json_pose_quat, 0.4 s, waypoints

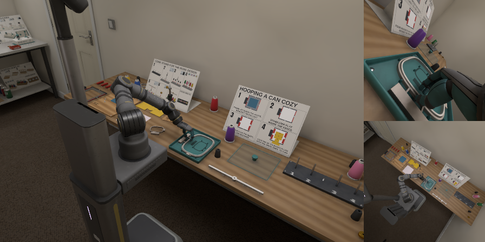R 452 -21 806, 0 -16 -99, 13 -98 16, 11, tips 13 28 104, 18 52 105, 3 52 106. Base. Camera -511 -708 1706, 66 51 -55, 62 -79 2
{"arm": {"position": [0.452, -0.021, 0.806], "rotation": [0.083, 0.995, 0.063, -0.004], "gripper": 0.011, "thumb": [0.013, 0.028, 0.104], "index": [0.018, 0.052, 0.105], "middle": [0.003, 0.052, 0.106]}, "base": [0.000, 0.000, 0.000]}

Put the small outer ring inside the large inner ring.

{"arm": {"position": [0.452, -0.021, 0.840], "gripper": 0.012, "thumb": [0.013, 0.027, 0.104]}}
